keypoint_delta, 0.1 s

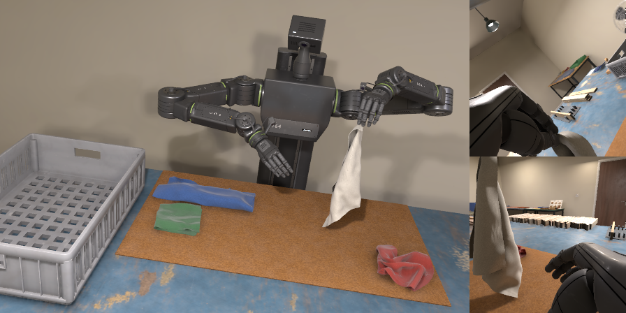R 236 657 1390, 71 70 -11, 7 -23 -97, 65, tips 12 0 105, 18 78 105, 3 78 105, -11 79 102, -23 78 91. L 415 444 1296, -29 86 -43, 48 52 71, 0, tips 12 -36 105, 16 -47 106, 3 -47 106, -11 -40 102, -23 -41 92. Base. Camera 807, 4 41 91, 99 -10 0

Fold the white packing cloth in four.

R502511506522481486500485485t500500500i500500500m500500500r500500500l500501500 L492502497504498496506498495t503478490i500511495m501508496r500500500l500500501
